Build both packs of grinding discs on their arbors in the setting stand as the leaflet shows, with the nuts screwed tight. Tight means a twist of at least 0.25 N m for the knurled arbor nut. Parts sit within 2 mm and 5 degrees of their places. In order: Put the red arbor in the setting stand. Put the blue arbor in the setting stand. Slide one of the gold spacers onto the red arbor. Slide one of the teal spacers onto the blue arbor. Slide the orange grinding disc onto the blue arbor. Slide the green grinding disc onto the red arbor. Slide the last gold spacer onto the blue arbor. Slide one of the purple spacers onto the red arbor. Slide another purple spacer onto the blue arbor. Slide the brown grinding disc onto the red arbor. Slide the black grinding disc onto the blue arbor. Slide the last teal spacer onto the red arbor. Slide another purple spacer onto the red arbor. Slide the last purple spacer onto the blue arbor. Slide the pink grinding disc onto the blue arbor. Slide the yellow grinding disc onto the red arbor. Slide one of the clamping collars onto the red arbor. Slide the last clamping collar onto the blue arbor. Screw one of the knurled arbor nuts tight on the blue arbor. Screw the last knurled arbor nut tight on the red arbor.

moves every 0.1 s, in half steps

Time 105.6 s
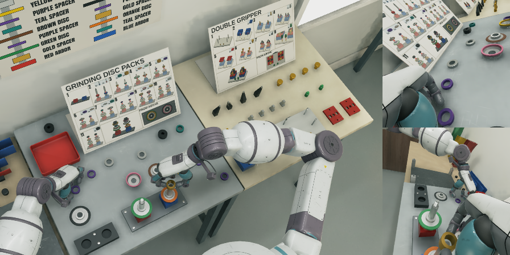C561 R522885396500598482400500500014t525534633i526581635m509555579e654867430 L436923401518598494468500405026t524474633i525410635m509446593e404867269

R500530500 L500512500
R500534500 L500506500
R500538500
R500548500
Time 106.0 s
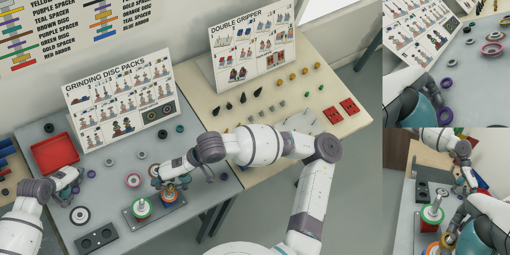C561 R522893396500598482400500500014t525534633i526581635m509555579e655870429 L436923401517598494468500405025t524474633i525410635m509446593e404868269

R500554500e509518495
R500548500
R499534502 Lt499500500
R500520500
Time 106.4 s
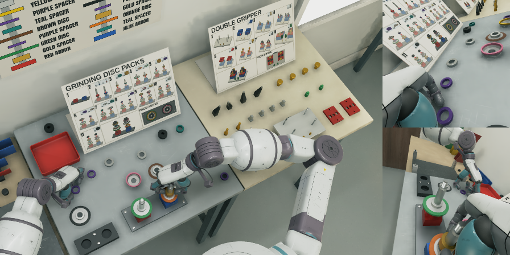C561 R522901396500598482400500500014t525534633i526581635m509555579e657874428 L436923401517598494468500405025t524474633i525410635m509446593e404868269

R500512500
hold
Li500499500
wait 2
Rt500501499i500498499 Lt500497500i500503500
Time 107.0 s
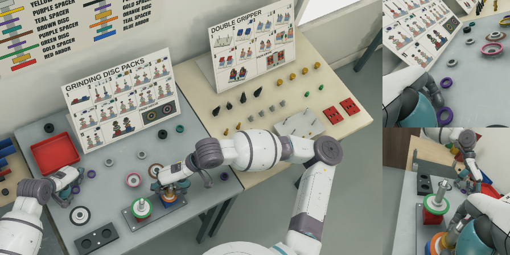C561 R522903396500598482400500500014t525534633i526581635m509555579e658875428 L436924401517598494468500405025t524473633i525410635m509446593e404868269

Rt500501500i500499500 L500502500500498500500t500495500i500505500
Rt500499500i500501500
R498498499 Li500504500
Rt500498500i500501500 Li500504500
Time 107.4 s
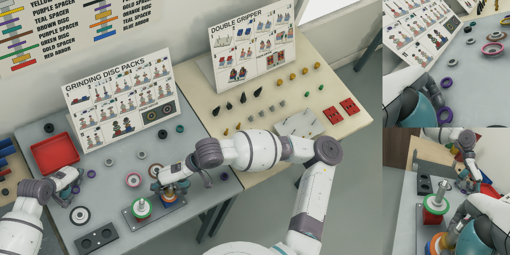C561 R522903396500598482400500500016t525533633i526582636m509555579e657875428 L436924401517598494469500405018t524469633i525415635m509446593e404868269

R500494503i500501500 Lt500498500i500504500
R504482514t500494501i499505499m500500501 Lt500498500i500504500
R511468530t500493501i499507500m500499506 Lt500497500i500504500
R527466556t500496500i499506500m500500507 Lt500501500i500500501
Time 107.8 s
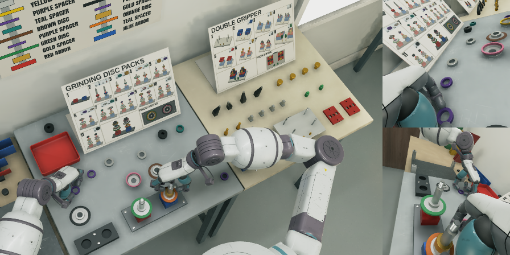C561 R523899399500598482400500500023t524527634i525587635m509555581e658874428 L436924401517598494469500405014t524467633i526419635m509446593e404868269

R546472576t500499499m500500507 Lt501496499i501504498m500500498
R564482586m500500507e563488471 L502498501t501491497i502509496m500501496
R575492582m500499506 L502494501500502500500t501487496i502512495
R587500571m500500505 L504480498499504502500m500500496
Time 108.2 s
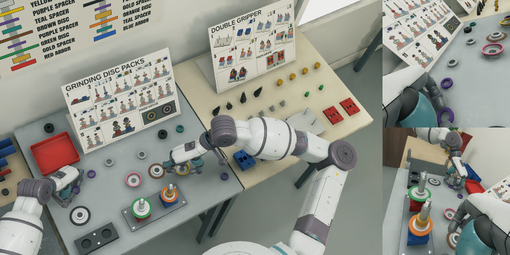C561 R535895415500598482400500500026t524526633i525590635m509554590e670872422 L436923401517598494468500405012t525466633i526420635m509446589e404867269

R597508559 L512468495m500500496
R605514542500500500500 L530448491497504500500t501490496i502510496m500500496
R608522526 L547436484497504500500t500494498i501507498m500500496
R608532511 L563430480496506502500m500500496e500470500
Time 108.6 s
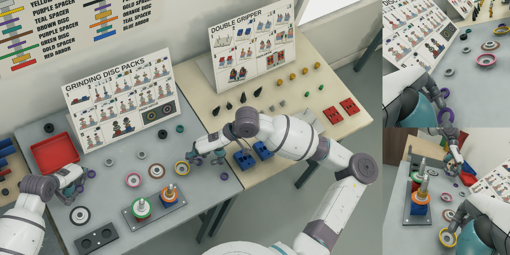C561 R556898425499598483400499500026t524526633i525590635m509555593e689872410 L442914399517598493465499406012t525465633i526420635m509446584e404864269

R602544498e586482423 L573430474496506502500t500492497i501508497m500500496e500464500
R586556490 L580432472496506502500t501491496i502509496m500500497e502464504
R564560488 L583432472497506500500t501489495i502511495m500499498e504466511
R537556489 L584436473496506499500t501488495i502512494m500499498
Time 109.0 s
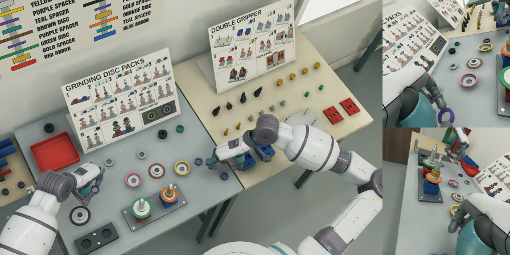C561 R573907424499598483400499500026t524526633i525590635m509555593e704869396 L456901394515598490462497407012t525465633i526420636m509446580e404857269

R517544496500500500500 L584440473494506501500t500487494i502513493m500498498
R504526498 L585442472494508501500
L588442471496508499500e507466524
L589444470496506499500e508460525
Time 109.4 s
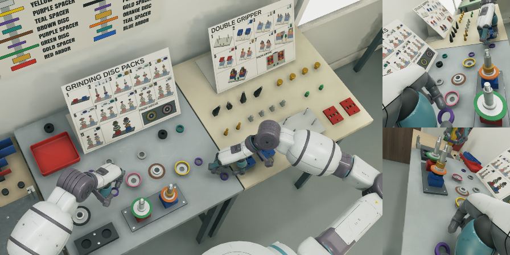C561 R576915423499598483400499500026t524526633i525590635m509555593e707869393 L474888388513598487458494410013t524465633i526420635m509444578e405851273

L591450471496506502500
L585464472496508502500
L574476476494508501500
L550496484
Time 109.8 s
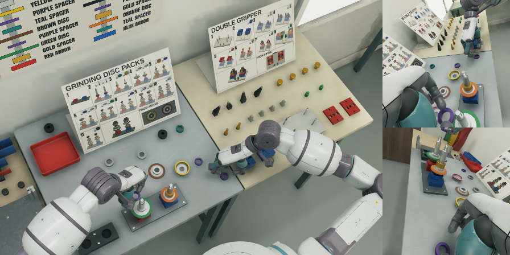C561 R576914423499598483400499500026t524526633i525590635m509555593e707869393 L492879382511598484454491412013t524465633i526420635m509444578e407844280

L528512492498504499500
L511514496498502499500t501488495i502512494
Lt500492496i501508496
Lt500495498i501506498
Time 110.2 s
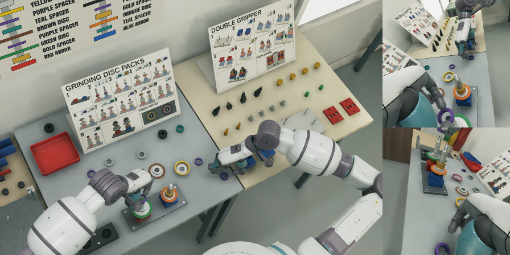C561 R576914423499599483400499500026t524526633i525590635m509555593e707869393 L497880381511598482452489413013t524465633i526420635m509444578e407844282

hold
R500502500 L500502500i501506497
R500518500 L500510503501500498500
R500534503 L502518504504500498500e498504493
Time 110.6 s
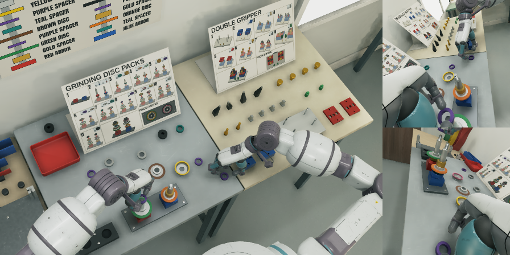C561 R576916423499599483400499500026t524526633i525590635m509555593e707869393 L497881381511598482452490413013t524466633i526420635m509444578e407845282

R500538503 L500526503
R500532500 L500528500
R501522498 L500530500
R500512500 L500530500
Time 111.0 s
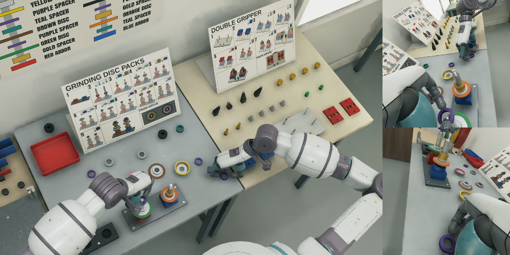C561 R576922423499598483400499500026t524526633i525590635m509555593e707870393 L498887381512598483452491413013t524466633i526420635m509444578e407847281

L500532500
L500536500
L500542500e498516499
L500546500e497514495
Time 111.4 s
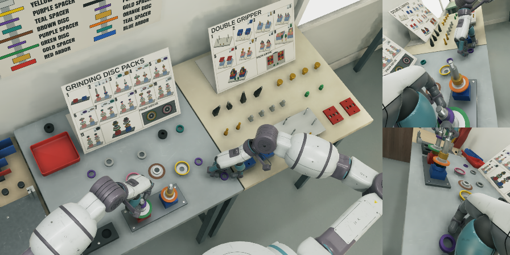C561 R576923423499599483400499500026t524526633i525590635m509555593e707870393 L497895381512598483452491413013t524466633i526420635m509444578e406850281

L500540500
L501530498
L500518500
Ri499501500 L500512500
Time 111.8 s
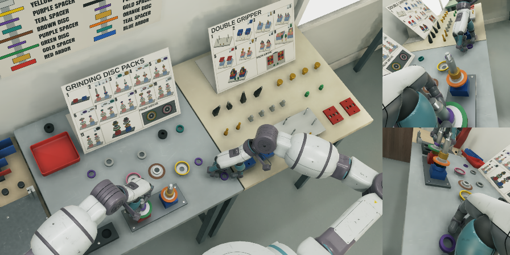C561 R576923423499599483400499500026t524526633i525590635m509555593e707870393 L497901381512598483452491413013t524465633i526420635m509444578e406853281

hold
hold
hold
R500504500500498500500t500504500i501496500 Lt500497499i500503499
Rt500505500i501495500 L500500500t499500500i500501500
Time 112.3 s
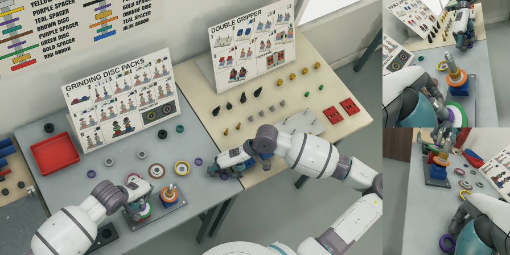C561 R576923423499599483400499499025t524527633i525590635m509555593e707870393 L497901381512598483452491413013t524465633i526420635m509444578e406853281

R500504500 Lt500501500i500499500
Ri500495500 L500498500
Ri500495500 L500498500t500502500i500498500
Rt499502500i500495500 L497494500t500502500
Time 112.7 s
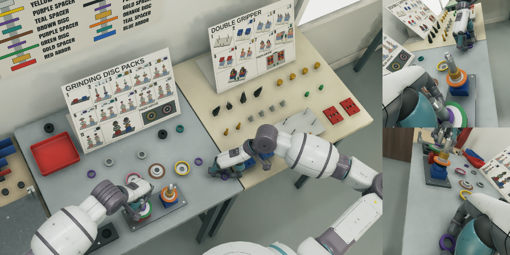C561 R577923423500599483400499499018t525531633i526583635m509555593e707870393 L498901381512598483452491413015t524467633i526419635m509444578e406853281

Rt500503500i501495500 L487482500t500505500i499495500m500500501
Rt500504500i501496500 L473472498501500498500t500507500i499492500m500501506
Rt500501500i500499500 L441476496504500498500t500505500m500501507
Rt500505498i501494497m500500497 L415490493504500498500m500500507e492510437
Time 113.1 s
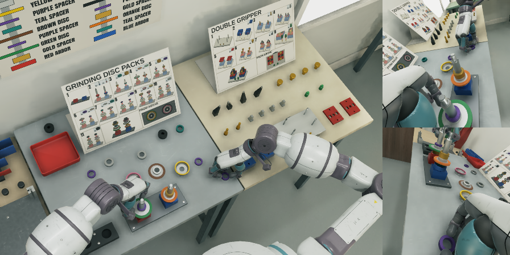C561 R577923423499599483400499499014t525533633i526580635m509555593e707870393 L494897381512598484452492413024t524473633i525412636m509445582e405853276

R498500499t501510496i502489495m500499496 L397504493503500497500m500500507e492518428
R498494499t501512496i502488495 L393514492503500497500m500500507e495524434
R496482499m500500496 L393524492m500501505e495526437
R488468495498502499500t500507498i501491497m500500496 L393528492503500500500e499522445
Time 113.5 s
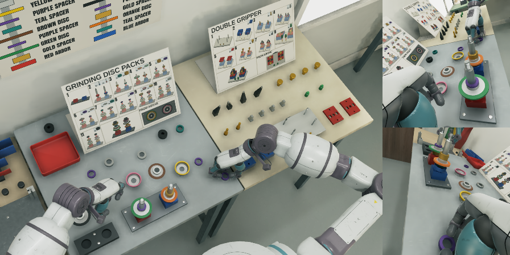C561 R576921423499599483400499499012t525534633i526580635m509554588e707870393 L470899379515598487452496413025t524474633i525410636m509445592e404858261

R475452487500502497500t500505498i501493497m500500496 L395534492504500498500e501522452
R460440480500500497500m500500496 L398542492504500498500m500500501e501524454
R445434473500498497500m500500496 L413548493503500500500e501524464
R434430469501500496500t500507497i501492497m500500496 L430550494503500500500e502518476
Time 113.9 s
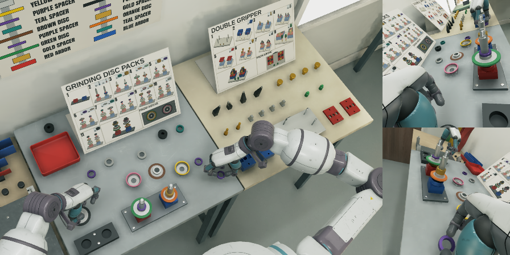C561 R569910419501598483400501500012t525534633i526579635m509554583e701871399 L449907377516598490452499413025t524474633i525410636m509446593e404863252

R430430466499500494500t500508496i501491496m500500497 L457544499
R427432463t501510496i502489496m500501497 L478534498
R425438462500500497500t501511496i502488495 L494520498
R424438463500500497500t501512495i503487494m500501499e415486562
